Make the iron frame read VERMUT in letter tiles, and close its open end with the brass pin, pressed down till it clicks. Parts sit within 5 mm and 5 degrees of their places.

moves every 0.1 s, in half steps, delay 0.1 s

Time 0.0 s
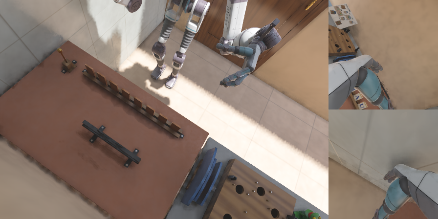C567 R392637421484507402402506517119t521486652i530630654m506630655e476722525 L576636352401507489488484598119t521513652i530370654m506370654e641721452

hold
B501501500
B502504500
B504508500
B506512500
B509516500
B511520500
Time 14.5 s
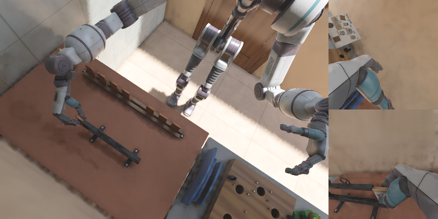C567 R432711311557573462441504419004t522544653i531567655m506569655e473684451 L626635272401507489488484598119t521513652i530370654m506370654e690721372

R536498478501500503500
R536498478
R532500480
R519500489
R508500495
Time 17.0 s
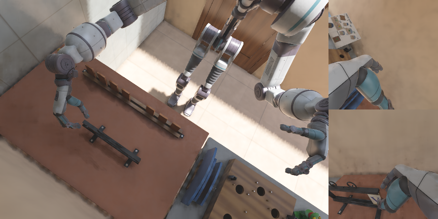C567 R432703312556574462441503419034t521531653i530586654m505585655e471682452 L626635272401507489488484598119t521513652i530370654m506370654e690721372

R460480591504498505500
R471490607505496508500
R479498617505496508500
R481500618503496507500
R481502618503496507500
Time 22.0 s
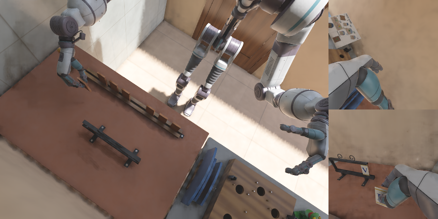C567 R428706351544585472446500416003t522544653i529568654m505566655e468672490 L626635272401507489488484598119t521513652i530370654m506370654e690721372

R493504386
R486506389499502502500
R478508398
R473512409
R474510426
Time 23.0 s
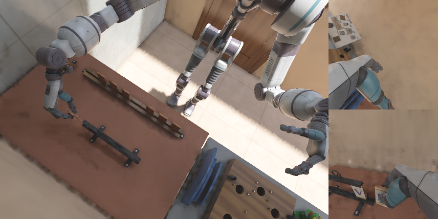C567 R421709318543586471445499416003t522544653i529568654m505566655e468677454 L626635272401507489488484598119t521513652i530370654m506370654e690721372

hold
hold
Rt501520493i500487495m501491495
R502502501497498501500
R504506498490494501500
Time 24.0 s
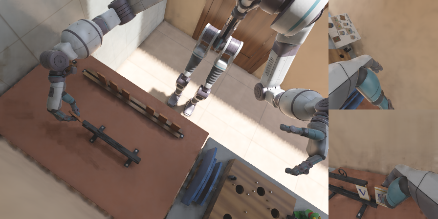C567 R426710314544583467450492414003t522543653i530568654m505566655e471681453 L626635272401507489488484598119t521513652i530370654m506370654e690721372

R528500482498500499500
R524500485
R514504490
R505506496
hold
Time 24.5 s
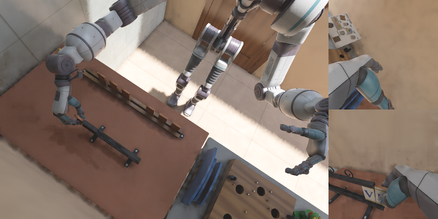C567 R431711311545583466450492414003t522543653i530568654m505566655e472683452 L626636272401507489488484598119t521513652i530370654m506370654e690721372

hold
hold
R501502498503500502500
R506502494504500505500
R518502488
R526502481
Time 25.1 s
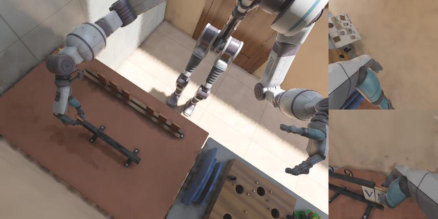C567 R431711311543584468450492414003t522543653i530568654m505566654e472682452 L626635272401507489488484598119t521513652i530370654m506370654e690721372

R534502477
R537502476
R537502476502500501500
R532502480
R521502485
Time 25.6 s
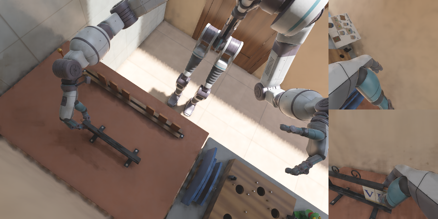C567 R439711305542585468450493414003t522543653i530568654m505566654e473684449 L626636272401507489488484598119t521513652i530370654m506370654e690721372

hold
hold
hold
R500502500t500515495i500490496m501493496
Rt500505499i500497499m500497499
Rt500499500i500501500m500501500
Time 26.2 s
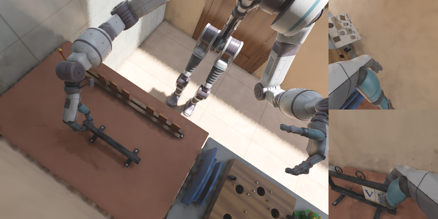C567 R441711304542585469450493414003t522543653i530568654m505566654e474684449 L626635272401507489488484598119t521513652i530370654m506370654e690721372

hold
Ri500501500m500501500
Rt500500499i500501500m500501500
Rt500498500i500503500m500503500
Rt500493500i500509500m500509500
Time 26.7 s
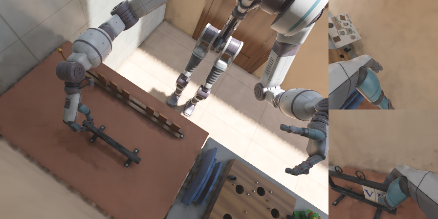C567 R441711304542585469450493414008t522541653i530570655m505569655e474684449 L626635272401507489488484598119t521513652i530370654m506370654e690721372

Rt500490500i500511500m500513500
Rt500489500i500512500m501514500
Ri500508500
Rt500498500
Rt500501500m500502500
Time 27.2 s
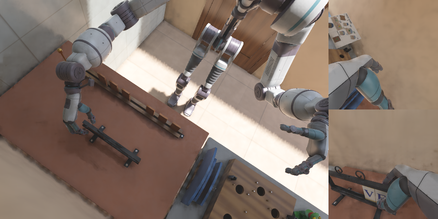C567 R441711304542585469450493414035t522529653i530584655m506584655e474684449 L626635272401507489488484598119t521513652i530370654m506370654e690721372

hold
R496498502
R484486511
R467472522
R452458533
R447456542
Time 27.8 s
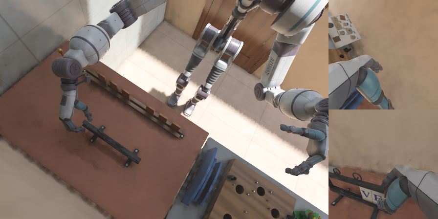C567 R436706308542585468450493414034t522531653i530585655m506585655e471682451 L626635272401507489488484598119t521513652i530370654m506370654e690721372

R454462563499500497500
R465474584499502494500e481478573
R481492607500502493500
R492498619500502493500
R501506624501502491500
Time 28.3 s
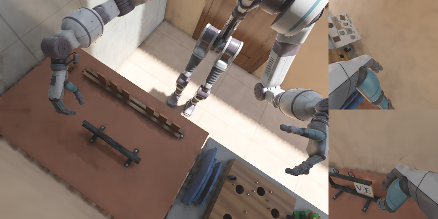C567 R428701327544584467449494414034t522531653i530585655m506585655e468677464 L626635272401507489488484598119t521513652i530370654m506370654e690721372

R502506623499502490500
R500508621499500490500
R502508623499500490500
R500506621499502490500
R502508618499502490500e532492594
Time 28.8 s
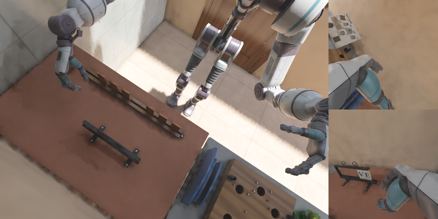C567 R429702357549580466447496415034t522531653i530585655m506585655e470673494 L626636272401507489488484598119t521513652i530370654m506370654e690721372

R509516611501500491500e546520575
R517526602501500491500e552528567
R523530579e545520555
R525528554e534512543
R518518528e519508522
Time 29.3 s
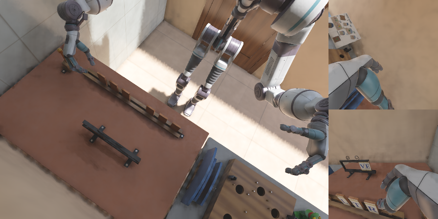C567 R433707382553577465445499416034t522531653i530585655m506585655e482676517 L626635272401507489488484598119t521513652i530370654m506370654e690721372

hold
hold
hold
hold
R502500501
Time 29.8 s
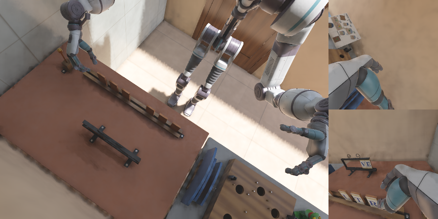C567 R434708384553577465446500416034t522531653i530585655m506585655e483676518 L626636272401507489488484598119t521513652i530370654m506370654e690721372

hold
R505506496t500503500i500497500m500496500
R513518492t500505500i500495500m500495500
R523532486i500495500m500495500
R531542482t500504500i500495500m500494500
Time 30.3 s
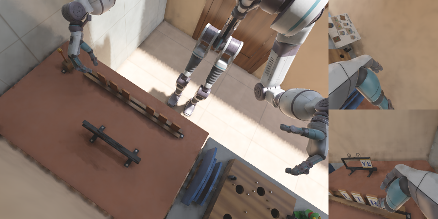C567 R436711382553577465446500416026t522535653i530581655m506581655e484678517 L626636272401507489488484598119t521513652i530370654m506370654e690721372

R534544481t499503500i500495500m500495500
R532546480t499503500i500495500m500494500
R529544481t500504500i500495500m500494500
R525536483t500504500i500495500m500494500
R518524488500500500500t500504500i500494500m500494500
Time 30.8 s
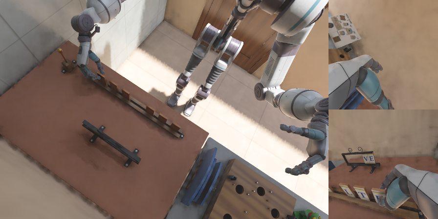C567 R444722378553577465446500416013t521540653i530574655m506572655e488683516 L626636272401507489488484598119t521513652i530370654m506370654e690721372

Rt500504500i500494500m500494500
Rt500504500i500494500m500494500
Rt500501500i500497500m500499499
Rt501508498i500496498m500497498
Rt502516495i500492496m501495497
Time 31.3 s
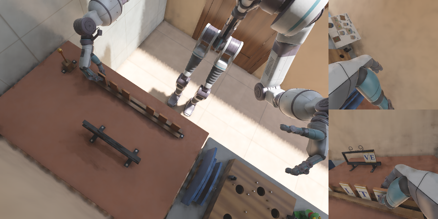C567 R445723377553577465446500416007t521541654i530568655m506568655e488684515 L626635272401507489488484598119t521513652i530370654m506370654e690721372

Rt502521492i499488494m501492496
Rt502520493
Rt502520493i499486495m500491496
R500498500
R500478500
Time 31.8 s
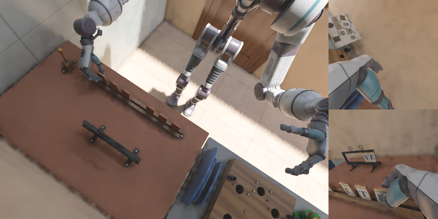C567 R445724377553577465446500416004t521544653i529567654m506568655e488684515 L626635272401507489488484598119t521513652i530370654m506370654e690721372

R500452500
R499426497
R497418491
R484432459
R472460422
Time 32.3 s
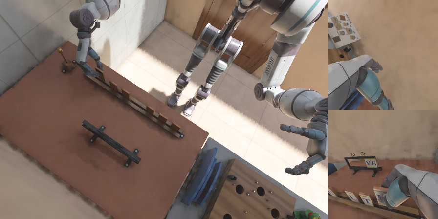C567 R444708374553577465446500416003t521544653i529567655m505567655e483678515 L626635272401507489488484598119t521513652i530370654m506370654e690721372

R463486400e445486412
R460496393500502500500e455496404
R460502393e467512393
R462504390e479526382
R459504387e484522378
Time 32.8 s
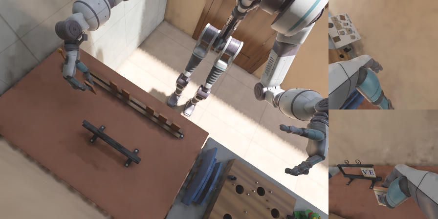C567 R434707348554577466446501416003t521544653i529567655m505567655e472679488 L626636272401507489488484598119t521513652i530370654m506370654e690721372

R459504387498502503500
R457510394
R460512400
R463510417
R472510437
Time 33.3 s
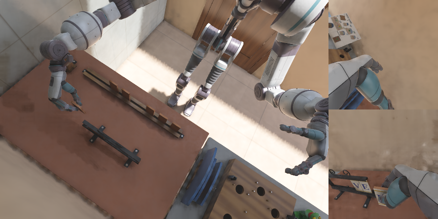C567 R425708324554577465446500416003t522544653i529567655m505567655e470681463 L626636272401507489488484598119t521513652i530370654m506370654e690721372

R483508463
R494504484
hold
hold
hold
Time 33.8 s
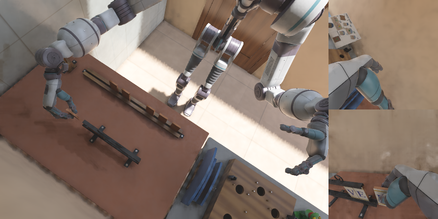C567 R421709318553577465445499416003t522544653i529567655m505567655e470680452 L626635272401507489488484598119t521513652i530370654m506370654e690721372

hold
R507504493492500497500
R518506488485500493500
R529508481
R533502478
R534498477
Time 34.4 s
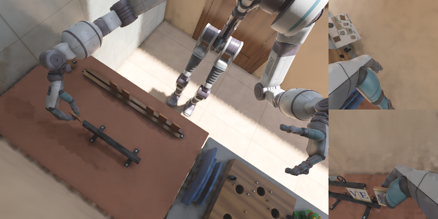C567 R425710315555574460445496417003t522544653i529567655m505567655e473684452 L626636272401507489488484598119t521513652i530370654m506370654e690721372

R531502482
R520502487
R508504495
hold
R500502500498500499500
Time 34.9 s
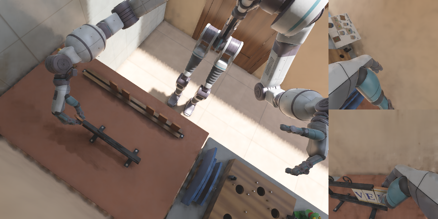C567 R431710311555574460445496417003t522544653i529567655m505567655e474685451 L626635272401507489488484598119t521513652i530370654m506370654e690721372

R500502500t501520493
hold
hold
R501502498503500502500
R506502494504500505500
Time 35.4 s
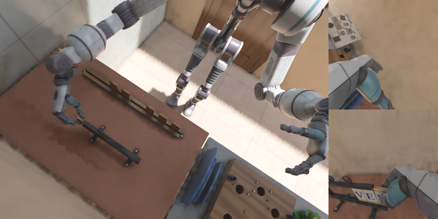C567 R431710311555573460445495417003t522544653i529567655m505567655e474685451 L626635272401507489488484598119t521513652i530370654m506370654e690721372

R516502489
R528502482502500501500
R534502477
R536502473
R535502475
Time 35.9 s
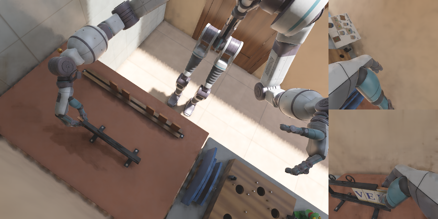C567 R436710308553575461445496417003t522544653i529567655m505567655e475686450 L626636272401507489488484598119t521513652i530370654m506370654e690721372

R533502478500500500500
R523502486
hold
hold
hold
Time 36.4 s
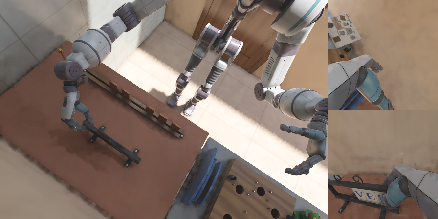C567 R441710304553575461445496417003t521544653i529567655m505567655e476687449 L626635272401507489488484598119t521513652i530370654m506370654e690721372

Rt500510497i500493497m501496498
Rt499500500i500499500m500499500
Rt500499500i500501500m500501500
hold
Rt500500499i500501500m500501500
Rt500499500i500501500m500501500
Rt500495500i500505500m500506500
Rt500491500i500512499m500512499
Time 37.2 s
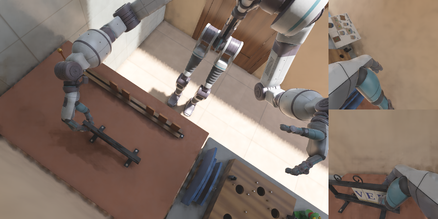C567 R441711304553575461445496417010t521540653i529570655m505570655e476688449 L626635272401507489488484598119t521513652i530370654m506370654e690721372

Rt500489500i500513499m500513499
Rt500491500i500512500m500511500
Rt500496500
hold
Rt500501500
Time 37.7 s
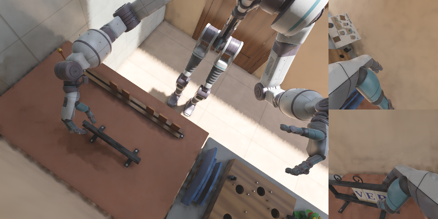C567 R441711304553575461445496417035t521529653i530585655m505585654e476688449 L626635272401507489488484598119t521513652i530370654m506370654e690721372

hold
R491492506
R476480515
R460466524
R451460532
R462458544e477472532
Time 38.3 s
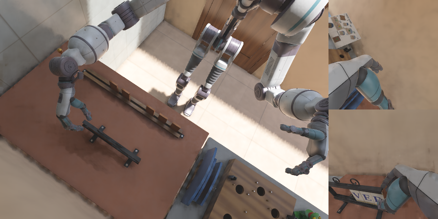C567 R435705309553575461445496417035t521530653i530585655m505585654e474684451 L626635272401507489488484598119t521513652i530370654m506370654e690721372

R486458562
R523466575
R558480580501500498500
R585488564501498498500
R602496542502498497500
